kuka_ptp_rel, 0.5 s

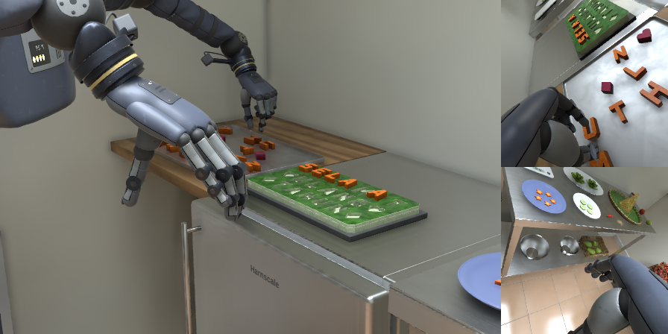R joints -6 104 2 122 75 -49 43, 473 -386 252, 0 0 -100, 100 0 0, 96, tips 15 -12 123, 21 106 124, 4 106 125, -13 107 122, -28 104 102. L joints 34 91 -76 55 161 -62 -107, 331 677 63, 0 0 -100, -77 64 0, 15, tips 15 -26 124, 15 -68 126, 7 -44 74, -9 -40 66, -21 -39 59. Torso joints 773. Base. Camera 696 -1068 510, -20 93 -30, 98 21 -2

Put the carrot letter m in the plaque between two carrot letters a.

R: PTP_REL {A1 -0.02, A2 0.05, A3 0.06, A4 0.09, A5 -0.04, A6 -0.03, A7 0.12}
L: PTP_REL {A1 -1.31, A2 -1.99, A3 -1.15, A4 -6.51, A5 2.93, A6 -3.71, A7 -3.90}
L: GRIP(14.8)
